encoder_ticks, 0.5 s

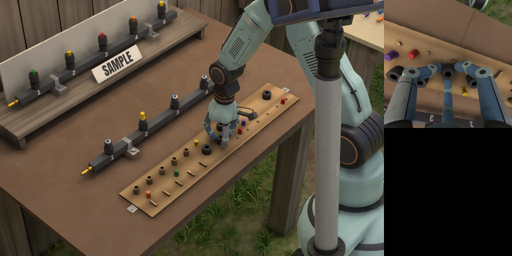R joints 1 23 123 1 25 -81, 379 -6 826, 0 0 -100, 19 98 0, 31, tips 0 -23 147, 21 12 147, -20 11 147. Torso joints 236. Base. Camera -495 1148 2109, 49 -57 -65, -75 -66 2
2059,2307,3444,2057,2330,1127,31,0,-23,147,21,12,147,-20,11,147,236,0,0,2048

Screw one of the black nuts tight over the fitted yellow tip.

2059,2308,3444,2057,2330,1127,9,0,-9,141,3,2,138,-3,1,139,236,0,0,2048
